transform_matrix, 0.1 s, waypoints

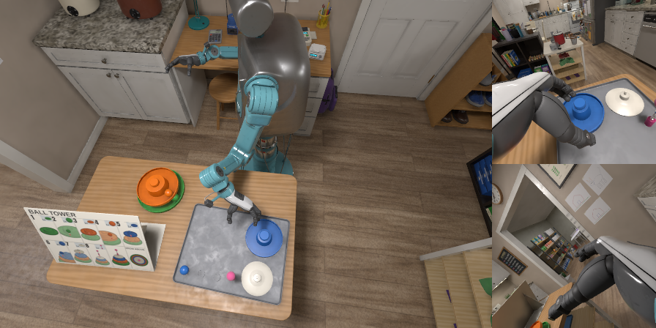R 428 -157 236, 34 94 0, 94 -34 3, 96, tips 15 -12 123, 21 106 124, 4 106 125. L 138 581 155, 6 49 -87, 100 -9 2, 79, tips 15 0 124, 21 -94 125, 4 -94 125. Base. Camera 100 835 1075, 1 -48 -88, -100 4 -4
right matrix: -0.029 0.939 0.342 0.428 0.013 -0.342 0.940 -0.157 0.999 0.032 -0.002 0.236; gripper: 0.096; thumb: 0.015 -0.012 0.123; index: 0.021 0.106 0.124; middle: 0.004 0.106 0.125
left matrix: 0.071 0.996 0.057 0.138 0.869 -0.090 0.486 0.581 0.489 0.015 -0.872 0.155; gripper: 0.079; thumb: 0.015 0.000 0.124; index: 0.021 -0.094 0.125; middle: 0.004 -0.094 0.125
base: 0.000 0.000 0.000

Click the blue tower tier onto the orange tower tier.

right matrix: -0.029 0.939 0.342 0.428 0.012 -0.342 0.940 -0.157 0.999 0.032 -0.002 0.237
left matrix: -0.068 0.997 -0.035 0.105 0.870 0.076 0.486 0.583 0.488 0.003 -0.873 0.150; index: 0.021 -0.093 0.125
